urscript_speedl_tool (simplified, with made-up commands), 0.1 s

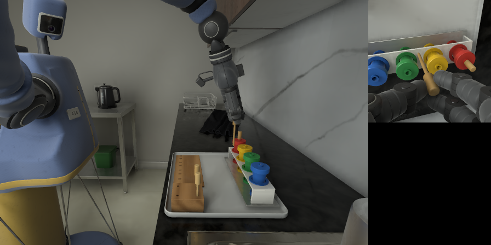R 165 134 579, 34 92 18, 12 -23 96, 2, tips 0 -14 176, 15 14 179, -15 8 177. Base. Camera 1219, 0 26 97, 100 -1 0

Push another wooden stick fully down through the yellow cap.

speedl(in_tool([-0.088, 0.097, 0.079, 0.00, 0.00, 0.00]), a=5)
rq_move(255)
set_thumb([0.000, 0.000, 0.000])
set_index([0.000, 0.000, 0.000])
set_middle([0.000, 0.000, 0.000])
set_base([0.000, 0.000, 0.00])
